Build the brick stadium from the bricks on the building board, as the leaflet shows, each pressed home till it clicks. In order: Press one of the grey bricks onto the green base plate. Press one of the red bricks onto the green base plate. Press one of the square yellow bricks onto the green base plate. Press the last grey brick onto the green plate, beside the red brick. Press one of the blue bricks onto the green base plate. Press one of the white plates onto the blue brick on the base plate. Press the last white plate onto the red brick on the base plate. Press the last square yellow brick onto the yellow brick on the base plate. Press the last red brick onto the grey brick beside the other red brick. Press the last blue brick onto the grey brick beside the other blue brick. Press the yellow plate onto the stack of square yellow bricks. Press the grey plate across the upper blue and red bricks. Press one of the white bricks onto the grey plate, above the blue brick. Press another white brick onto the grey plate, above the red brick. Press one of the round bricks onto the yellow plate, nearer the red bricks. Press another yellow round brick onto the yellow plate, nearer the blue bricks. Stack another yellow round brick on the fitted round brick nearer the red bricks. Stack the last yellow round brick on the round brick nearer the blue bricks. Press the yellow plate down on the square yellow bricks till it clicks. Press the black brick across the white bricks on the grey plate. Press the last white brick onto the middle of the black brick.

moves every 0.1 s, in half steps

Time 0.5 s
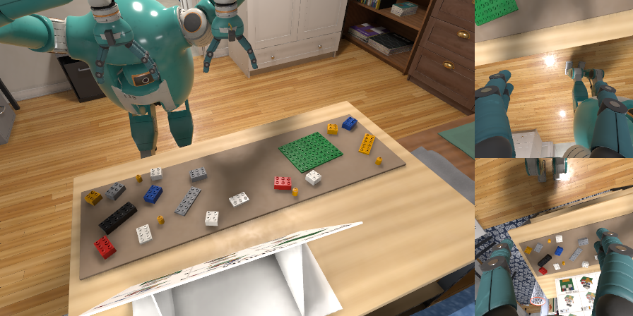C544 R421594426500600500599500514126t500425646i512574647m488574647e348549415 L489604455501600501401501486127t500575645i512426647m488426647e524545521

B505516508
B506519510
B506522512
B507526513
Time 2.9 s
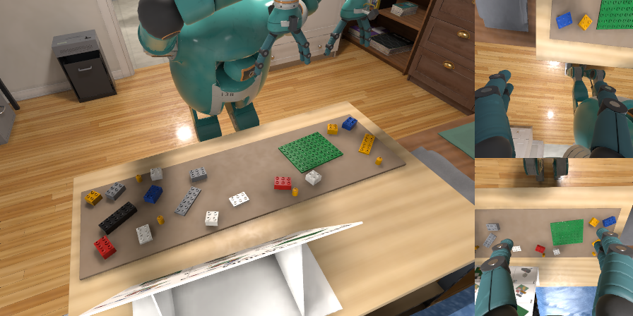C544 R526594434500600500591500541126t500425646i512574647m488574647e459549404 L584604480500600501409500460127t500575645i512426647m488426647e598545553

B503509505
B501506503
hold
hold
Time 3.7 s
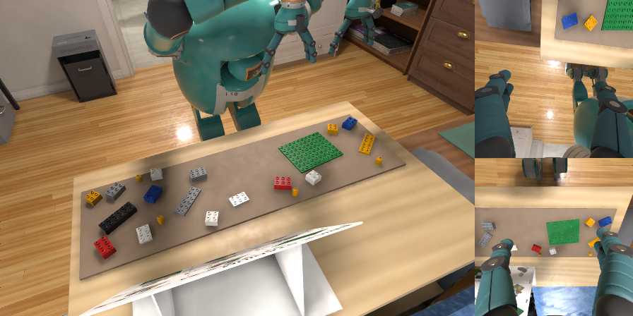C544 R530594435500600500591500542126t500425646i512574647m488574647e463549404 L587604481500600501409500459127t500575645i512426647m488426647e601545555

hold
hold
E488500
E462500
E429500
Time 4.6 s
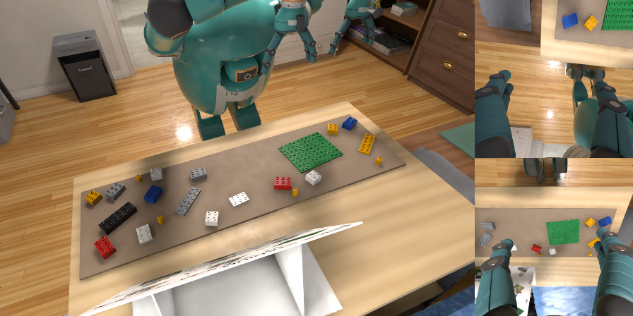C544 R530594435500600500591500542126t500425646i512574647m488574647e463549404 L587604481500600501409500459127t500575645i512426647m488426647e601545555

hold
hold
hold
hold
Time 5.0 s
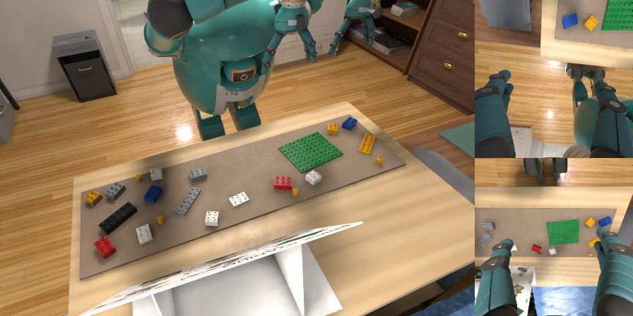C544 R530594435500600500591500542126t500425646i512574647m488574647e463549404 L587604481500600501409500459127t500575645i512426647m488426647e601545555

hold
hold
R487518494500498500500t500504500i500496500m500496500 L503516489500494500500t500496500i500504500m500504500
R471538487500496500500t500512500i500488500m500488500 L509534478500488500500t500488500i500512500m500512500
R451544477500492500500 L514540460500482500500t500488500i500512500m500512500
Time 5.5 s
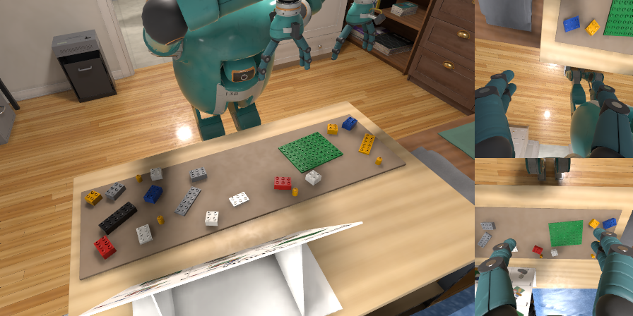C544 R526599433500600500590500544116t500433646i512566647m488566647e460551402 L588609478500600501412501453117t500568646i512434647m488434647e603545552

R435540472500490500500t500510499i500489499m500489499 L517536449500476500500t500490500i500511500m500511500e548532443
R431534471500490500500t500507499i500490499m500490499 L518532447500474500500t500493500i500511500m500511500e549538442
R437528473500490500500t500506500i500489500m500489500 L517526451498476499500t500494500i500511500m500511500e528518450
R442524476500490500500t500506500i500488500m500488500 L516520455498478499500t500494500i500511500m500511500e500486458
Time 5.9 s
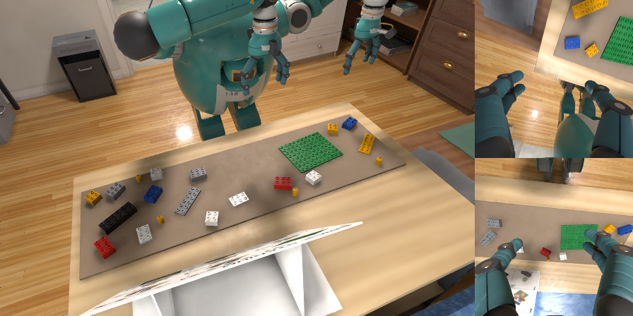C544 R513605428500600500587500550097t500441645i512555646m488555646e445557396 L591615468500600501420500440097t500559646i512445647m488445647e611551540

R442522476499490502500t500506500i500487500m500487500 L515520457500478500500t500494500i500511500m500511500e482462457
R430526470501490502500t500507500i500488500m500488500 L519524445500472500500t500493500i500511500m500511500
R410530460502486501500t500508500i500488500m500488500 L524530426498466499500t500492500i500511500m500511500
R393536453500484500500t500509500i500495500m500495500e373528512 L528534414498462499500t500492500i500512500m500512500e481478411
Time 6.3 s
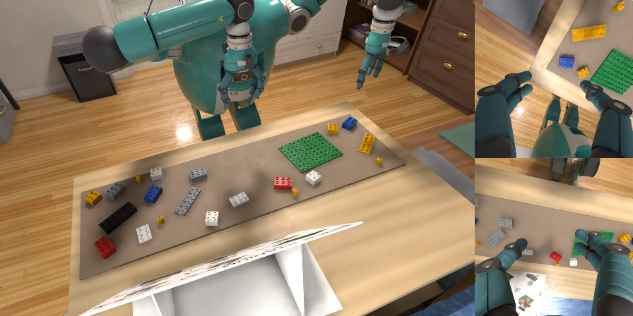C544 R494612420500600500581500559072t500450646i512539647m488539647e427562395 L596621454500600501437501422074t500550646i512459647m488459647e605541527

R389534452499482502500t500509500i500495500m500495500e369524527 L528534412498458499500t500491500i500512500m500512500e497508411
R391532453499482502500t500509500e371522541 L530534415498458501500t500491500i500511500m500511500e503522415
R393532453500482500500t500504500i500499500m500499500 L532534416498458499500t500491500i500505500m500505500e504530418
R390532455500482500500t500506499i500493499m500493499 L531536417498458499500t500489500i500504500m500504500e503536421
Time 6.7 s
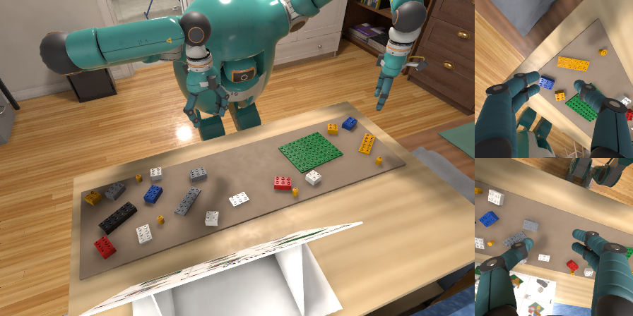C544 R471619409501600500573499569061t500459646i512537647m488537647e398567403 L603629435500600501464501407053t500540646i512470647m488470647e605544507

R389532454499482502500t500504500i500499500m500499500 L528538421498460499500t500488500e502544425
R391530453499482502500t500508499i500494499m500494499 L525538430498466499500t500497499i500505499m500505499e502548436
R391530453500484500500t500502500i500502500m500502500 L523536444498472499500t500489497i500511497m500511497e512558452
R391530453500484500500 L517534465498480499500t500497500i500500499m500500499e517554472
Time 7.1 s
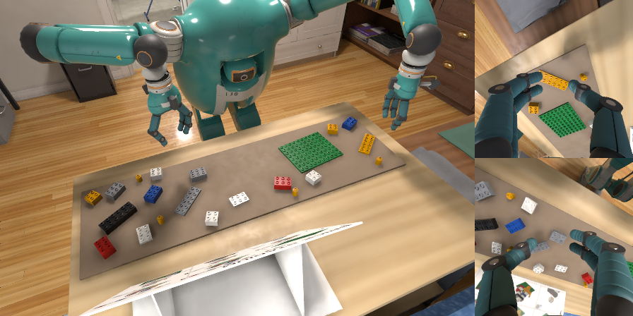C544 R446626399501600501564499577052t500464645i512533646m488533646e377567422 L607637421500600500487500401036t500529645i512477645m488477645e606555493

R391532453498482501500 L509530484i500497500m500497500e513538485
R391534453498482501500 L504520495500498500500e507522496
R390534455500482500500 L501508498t500501500i500497501m500497501
R392536455500482500500
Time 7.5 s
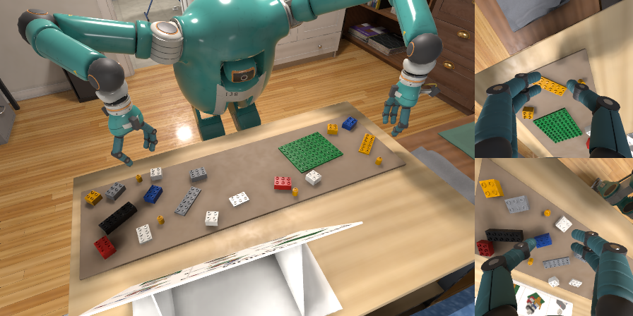C544 R423634389501600501553499585055t500463645i512535646m488535646e368565438 L608641420500600501490501401040t500529646i512472646m488472646e607561491

R397538454498482501500 L500498500498500499500
R410540460498484501500
R426540467499488502500
R452538479499492502500
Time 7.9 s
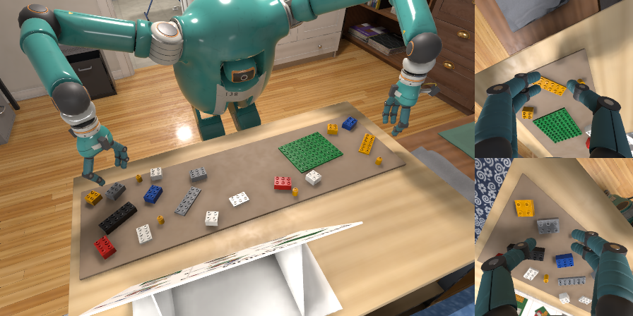C544 R405642380500600501544499590055t500463645i512535646m488535646e367563443 L608641420500600500490500401041t500529645i512472646m488472646e608560492

R478534489
R493522496
R498508499
hold
hold
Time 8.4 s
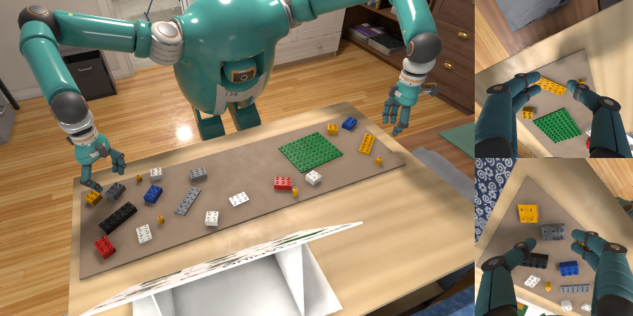C544 R403646380500600500543500590055t500463645i512535646m488535646e367564442 L608641420500600500490500401041t500529645i512472646m488472646e608560492

R500500500
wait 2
R501522498500498500500
R503544497
R503548497
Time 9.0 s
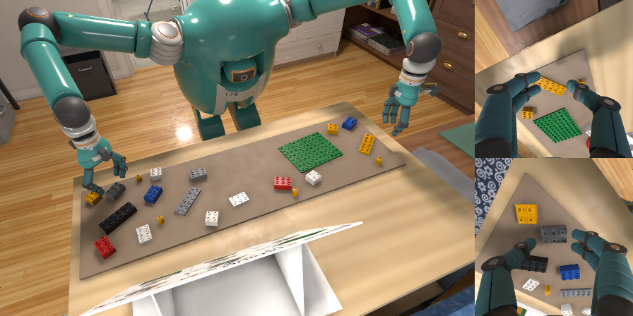C544 R403651379500600500542500591055t500463645i512535646m488535646e367564440 L608641420500600500490500401041t500529645i512472646m488472646e608560492

R501536498
R498520499
hold
R502500501
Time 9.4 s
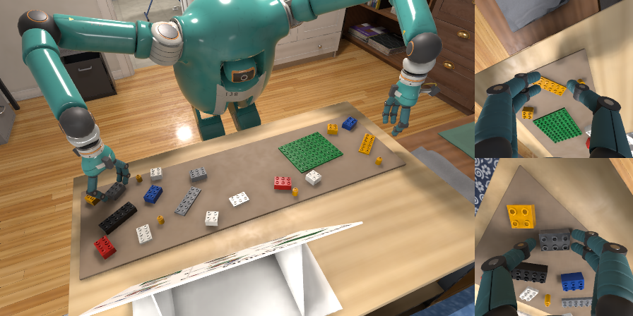C544 R403656379500600500542500591055t500463645i512535646m488535646e368565438 L608641420500600500490500401041t500529645i512472646m488472646e608560492

hold
R500500500t500504501i500496501m500496501
Rt500512501i500489501m500489501
R500502500i500488500m500488500
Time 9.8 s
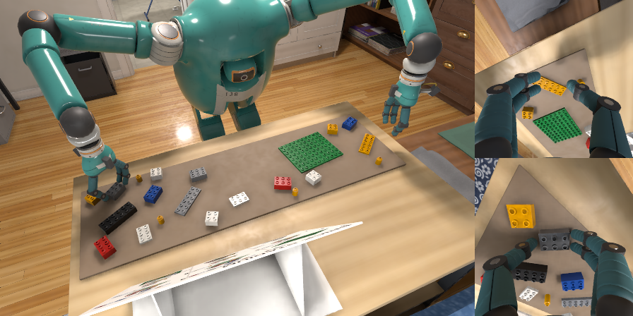C544 R403656379500600500542500591048t500467646i512532647m488532647e368565438 L608641420500600500490500401041t500529645i512472646m488472646e608560492

Rt500504499i500497499m500497499
Rt500513496i500490497m500490497
Rt500524491i500483495m500483495
R500498500t500528489i500479494m500479494
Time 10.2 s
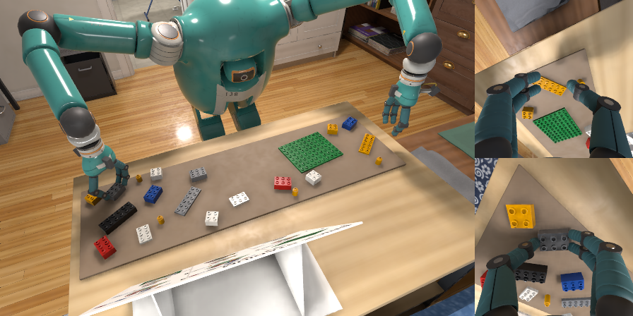C544 R403656379500600500542500591042t500470645i512530646m488530646e368565438 L608641420500600500490500401041t500529645i512472646m488472646e608560492

R504480501i500479494m500479494
R516462503t500528489i500477493m500477493
R545458509502504499500t500527490 L500500500
R577464515502510499500
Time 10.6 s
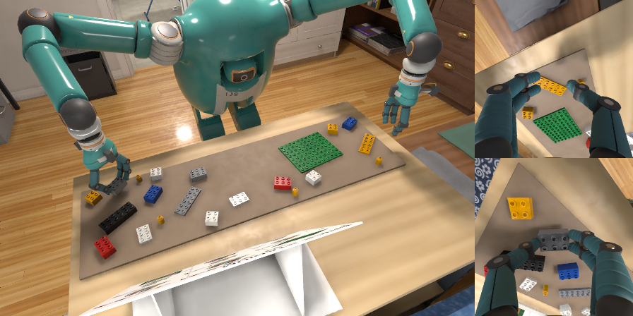C544 R408650380500600501543499590041t500471645i512530646m488530646e368565438 L608641420500600500490500401041t500529645i512472646m488472646e608560492

R605472519502512501500
R621478522500514500500
R629484524500516500500
R629488524502516501500
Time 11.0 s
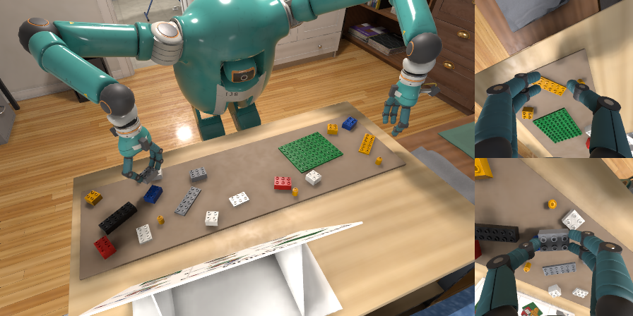C544 R433645385500600501552499585041t500471645i512530646m488530646e373568427 L608641420500600500490500401041t500529645i512472646m488472646e608560491

R629492522502516499500e559526413
R630494525501516498500e574518414
R630494525500514500500
R630498525501514498500
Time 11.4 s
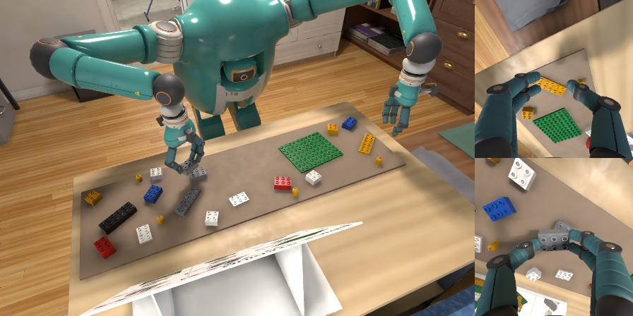C544 R461643390500600501561499579041t500471645i512530646m488530646e388574408 L608641420500600500490500401041t500529645i512472646m488472646e608560491

R629498522501516498500
R629498522501516498500
R630498525501516498500e624512448
R630500525500516500500e629506459
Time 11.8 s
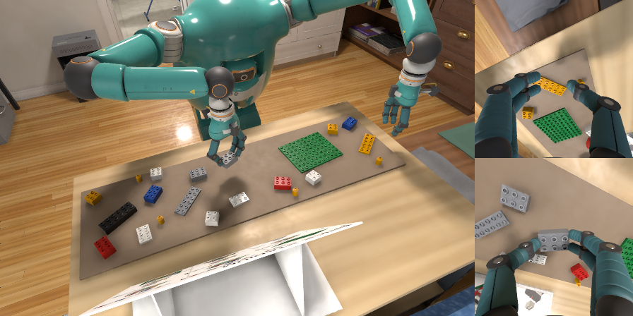C544 R489642396501600501570498571041t500471645i512530646m488530646e413578394 L608641419500600500490500401041t500529645i512472646m488472646e608560491

R629502524500516500500
R629504524501514498500
R630504525501514498500
R631504523499516498500e629508507
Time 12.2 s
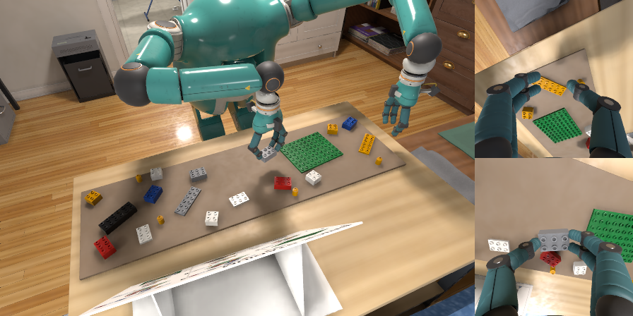C544 R518643401501600502578498563041t500471645i512530646m488530646e442581390 L608641420500600500490500401041t500529645i512472646m488472646e608560491

R631506523499516498500e626504519
R629508524499514498500e620504530
R627510523499514498500
R623510520499514498500
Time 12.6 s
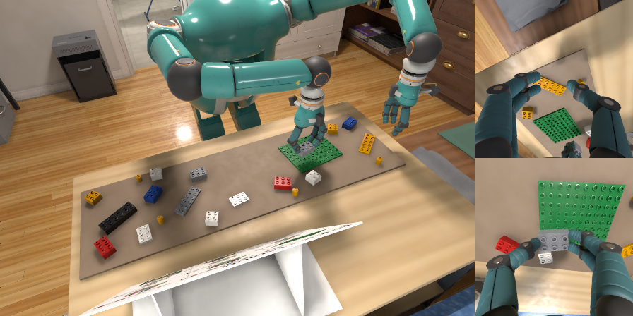C544 R546645407501600501585498553041t500471645i512530646m488530646e470582396 L608641419500600500490500401041t500529645i512472646m488472646e607560491

R606516517501512498500
R583516515499510498500
R550522507499506498500
R520526502
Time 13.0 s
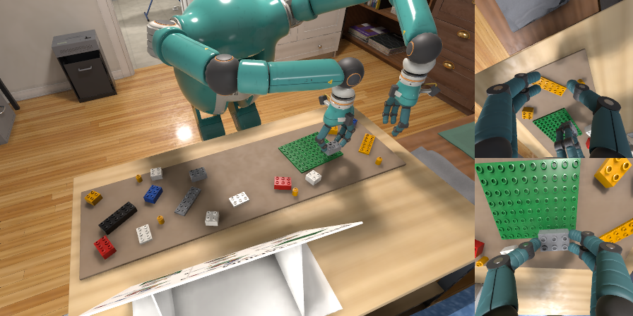C544 R563648410501600501588498547041t500471645i512530646m488530646e488586406 L608641420500600500490500401041t500529645i512472646m488472646e607560491

R505518497
R501506498
hold
hold
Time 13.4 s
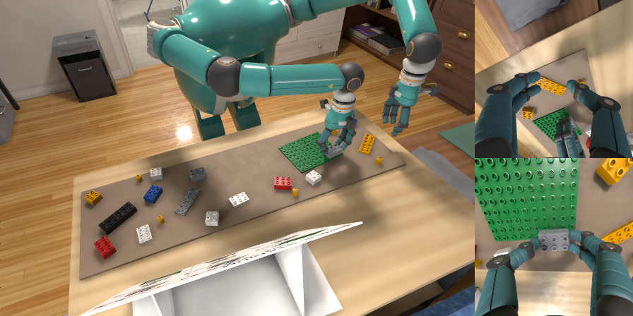C544 R564651410502600501588498547041t500471645i512530646m488530646e488588407 L608641420500600500490500401041t500529645i512472646m488472646e607560491

hold
hold
hold
R499506502501502504500
R500514506502502507500
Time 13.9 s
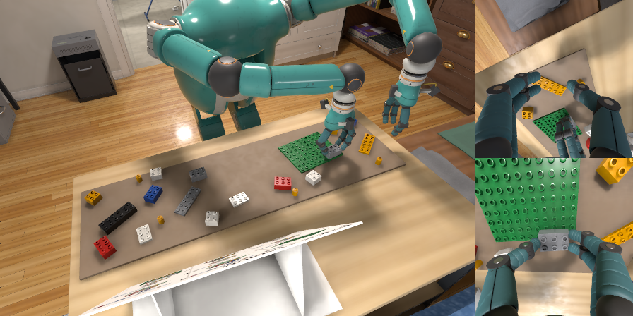C544 R564652410500600502589499546041t500471645i512530646m488530646e489588407 L608641420500600500490500401041t500529645i512472646m488472646e607560491

R500514508
R498510506
R498508501
R500506500
R500508500
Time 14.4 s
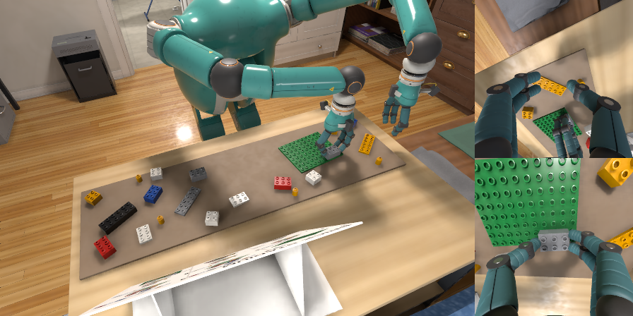C544 R564654412499600502589500546041t500471645i512529646m488529646e490589408 L608641420500600500490500401041t500529645i512472646m488472646e607560491

R500512500
R500516500
R501522498
R499526498
R499530498e504508501
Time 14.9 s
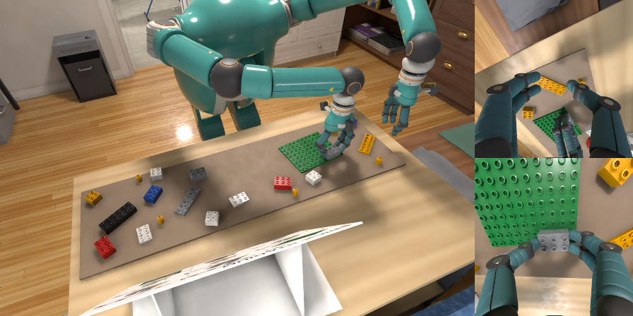C544 R564654412500600502589499546041t500471645i512529646m488529646e490590408 L608641420500600500490500401041t500529645i512472646m488472646e607560491

R499532498
R499532498
hold
R499528498
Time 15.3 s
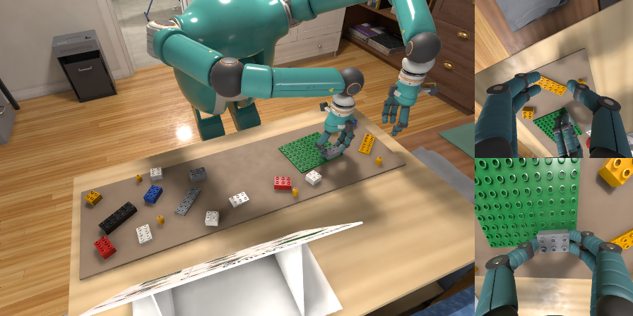C544 R564655412500600502589499546041t500470645i512528645m488528645e490589408 L608641420500600500490500401041t500529645i512472646m488472646e607560491

R498518499
R498508499
R498506499
hold
hold
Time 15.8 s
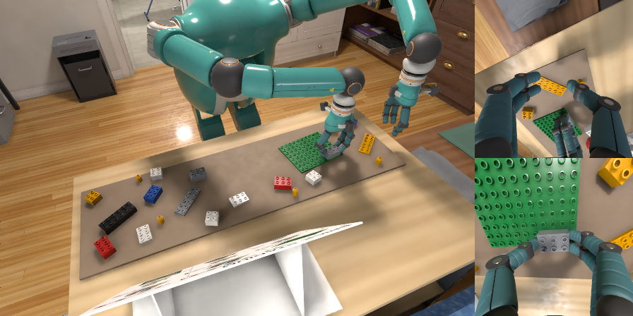C544 R564654412500600502589499546041t500470645i512529646m488529646e490589408 L608641420500600500490500401041t500529645i512472646m488472646e608560491

R498502499
R498498499
R500498500
R501498502501498498500
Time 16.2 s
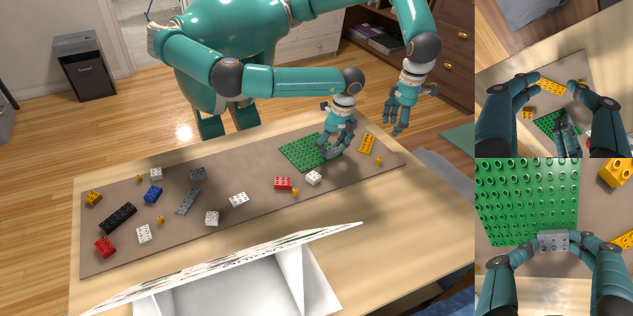C544 R564654412499600502589500546041t500470645i512529646m488529646e490589408 L608641420500600500490500401041t500529645i512472646m488472646e608560491

R501500502
R500504500
R500506500
R500508500
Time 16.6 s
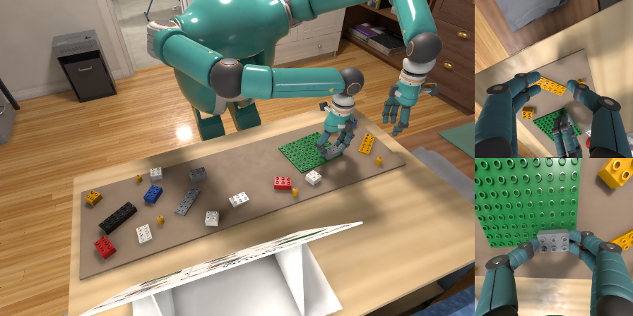C544 R564654412500600502588499547041t500470645i512529646m488529646e489589408 L608641420500600500490500401041t500529645i512472646m488472646e607560491

R500512500
R500518500
R500522500
R500524500
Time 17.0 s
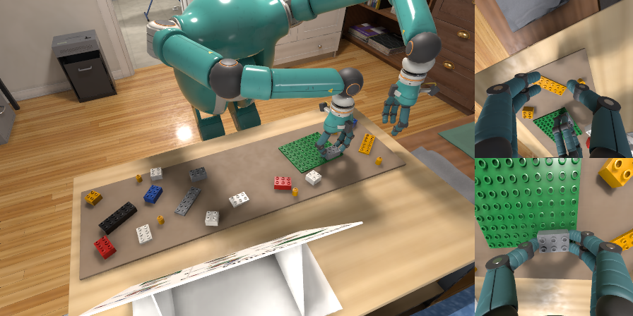C544 R564655412501600502588498547041t500470645i512529646m488529646e489589408 L608641420500600500490500401041t500529645i512472646m488472646e607560491

R500526500
R500522500
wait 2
R500512500
R500502500
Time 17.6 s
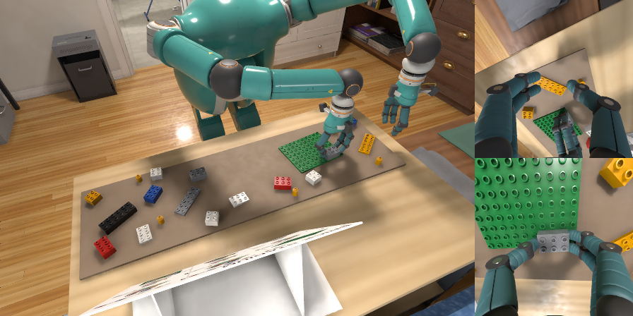C544 R564656412501600502588499547041t500470645i512528646m488528646e489590408 L608641420500600500490500401041t500529645i512472646m488472646e607560491

R500500500
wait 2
Rt500515496i500489498m500489498
R500500500t500499500i500499500m500499500
Rt500498500i500501500m500501500
R500496500t500498500i500502500m500502500
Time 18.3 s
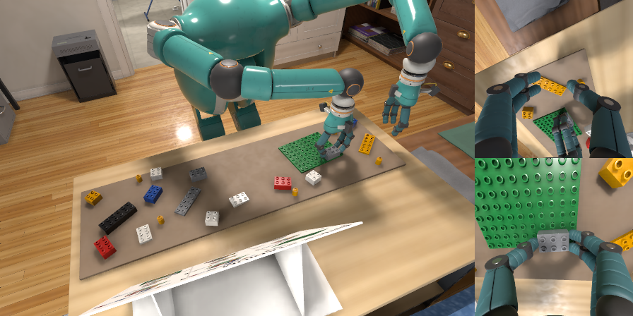C544 R564655412500600502588499547045t500468645i512530646m488530646e489590408 L608641420500600500490500401041t500529645i512472646m488472646e608560491

R500480500t500497500i500503500m500503500
R496460501t500496500i500505500m500505500
R478454498500498500500t500495500i500505500m500505500
R453460490500494500500t500497500e455468468
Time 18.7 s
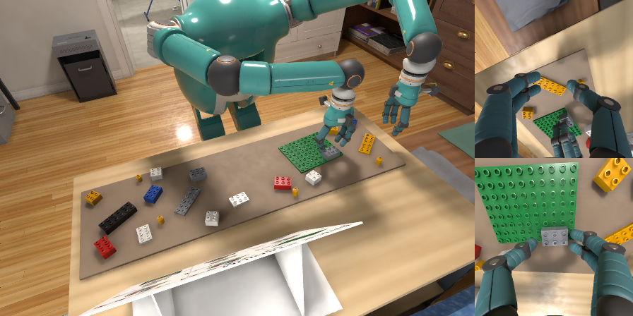C544 R563650412500600502588499547051t500465645i512533646m488533646e487586406 L608641420500600500490500401041t500529645i512472646m488472646e608560491

R422466481500492500500
R396474477500490500500
R380482475500488500500
R376486473499488502500e381486458
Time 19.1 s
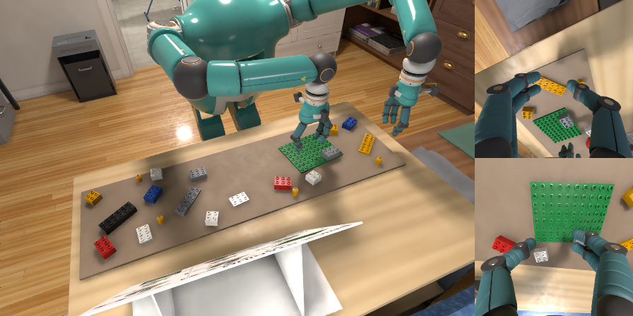C544 R542642407501600501584498554056t500463645i512536646m488536646e467581395 L608641420500600500490500401041t500529645i512472646m488472646e608560492

R376490473501488502500e384488469
R374494475501488502500e381492479
R374496475501488502500e378494488
R375496473502488501500e375490500
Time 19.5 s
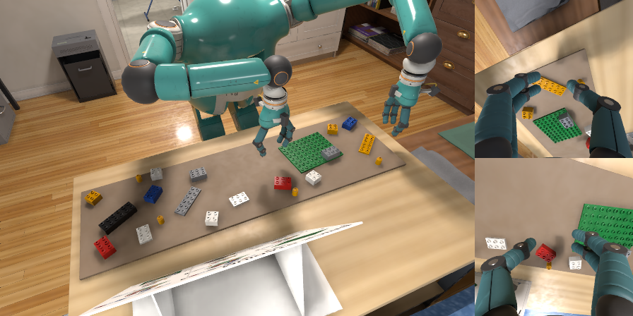C544 R515640401500600501579499561056t500463645i512536646m488536646e440579390 L608641420500600500490500401041t500529645i512472646m488472646e608560492

R376498473500488500500
R376500473499488502500
R376500473499488502500
R376500473501488502500
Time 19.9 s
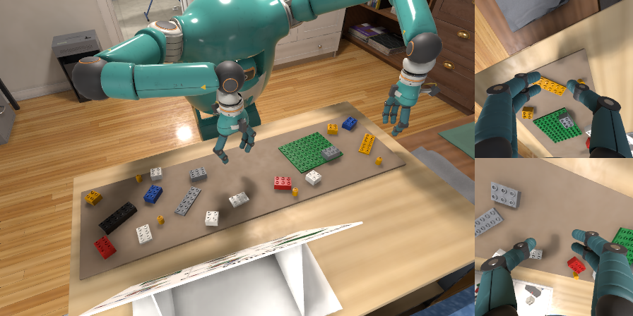C544 R488640395501600501573499568056t500463645i512536646m488536646e412577394 L608641420500600500490500401041t500529645i512472646m488472646e608560492

R376502473501488502500e388480554
R376502473500488500500
R376502473500488500500
R376504473499488502500
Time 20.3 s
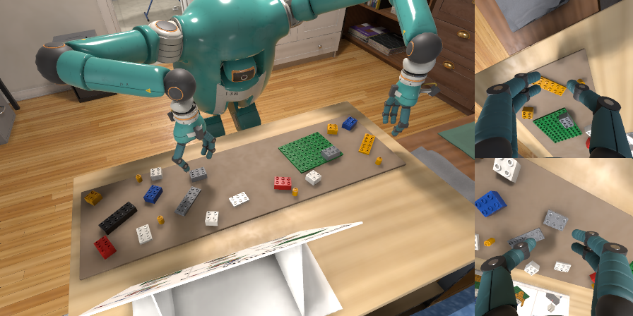C544 R461640389501600501567499575056t500463645i512536646m488536646e388573408 L608641420500600500490500401041t500529645i512472646m488472646e608560491

R378506474499488502500
R378506474500488500500
R376506473500488500500
R375506473499488502500 L498498499
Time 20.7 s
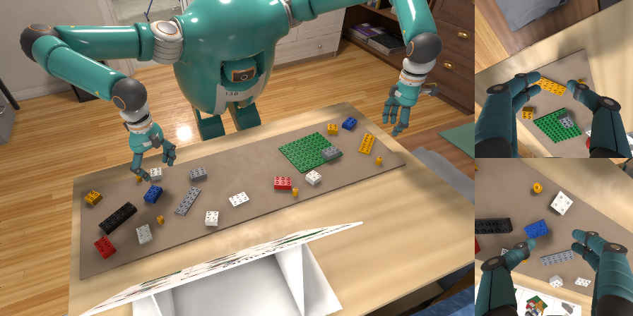C544 R434642383500600501560499580056t500463645i512536646m488536646e374569426 L608641420500600500490500401041t500529645i512472646m488472646e608560491

R376506473499488502500 L488486498
R378508474498488499500 L478472498
R380512474498488499500e480492546 L472464496e496490501
R384514476499490502500 L470460497e496490501
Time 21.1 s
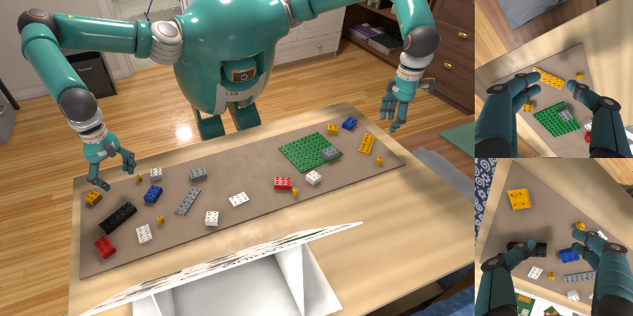C544 R411643378501600501553499585056t500463645i512536646m488536646e368565438 L605637419500600500490500401041t500529645i512472646m488472646e607558492

R401514476499490502500 L471460498e496490501
R418516482499492502500 L472460496e496494499
R449518489 L476468497e499498498
R475520494500498500500 L482478499e500500500
